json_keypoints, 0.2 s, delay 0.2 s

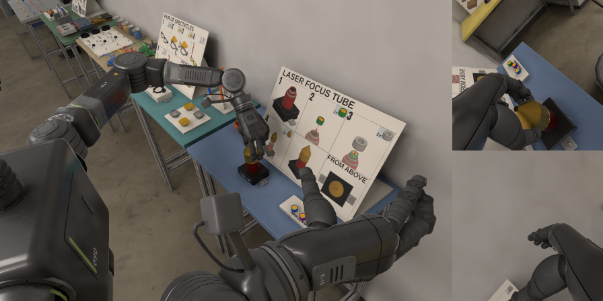R 470 -211 472, 59 79 -18, 80 -59 6, 96, tips 15 -12 123, 21 106 124, 4 106 125, -13 107 122, -28 104 102. L 478 281 99, 0 1 -100, -14 99 1, 37, tips 14 -20 124, 25 -72 125, 6 -72 125, -10 -40 59, -21 -40 53. Base. Camera 298 -415 756, 11 74 -66, 95 -27 -14
{"right": {"points": [398.9, -305.8, 493.1, 423.2, -177.0, 468.7, 516.5, -245.7, 475.3], "thumb": [14.9, -12.0, 123.1], "index": [21.1, 105.6, 124.2], "middle": [3.9, 106.3, 125.3], "ring": [-12.5, 106.7, 121.6], "little": [-28.1, 104.4, 102.2]}, "left": {"points": [478.4, 280.1, 218.8, 473.8, 309.3, 99.0, 481.9, 252.8, 98.5], "thumb": [14.0, -20.0, 124.0], "index": [24.5, -72.4, 125.5], "middle": [6.5, -71.7, 124.8], "ring": [-9.6, -39.7, 58.9], "little": [-21.2, -40.3, 53.4]}, "base": [0.0, 0.0, 0.000]}

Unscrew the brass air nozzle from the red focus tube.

{"right": {"points": [398.3, -305.6, 492.9, 422.7, -176.9, 468.6, 516.0, -245.6, 475.2]}, "left": {"points": [476.5, 282.1, 218.9, 460.1, 297.1, 99.1, 490.5, 267.5, 98.7], "thumb": [20.7, -45.9, 117.0], "index": [22.2, -56.1, 121.6], "middle": [6.2, -59.5, 121.0], "ring": [-9.7, -40.8, 57.7], "little": [-21.3, -41.4, 51.4]}, "base": [-0.2, -0.1, 0.000]}
